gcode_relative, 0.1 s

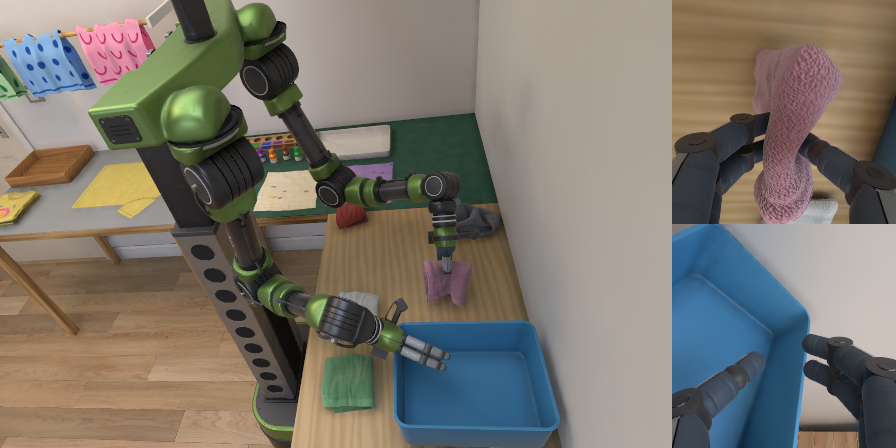R 467 -387 201, 88 -19 -43, 23 -63 74, 30, tips 0 -24 146, 12 23 147, -12 23 146. L 508 -76 127, 1 -4 -100, 1 -100 4, 7, tips 0 12 144, 12 -12 146, -12 -12 145. Base. Camera 446 -897 1062, -18 73 -66, 98 9 -17

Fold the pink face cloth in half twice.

T1 G91 G1 X0.0 Y0.0 Z0.0 A0.0 B0.0 C0.0 S29.5
T2 G91 G1 X-10.4 Y-12.3 Z0.8 A0.0 B0.0 C0.0 S0.0
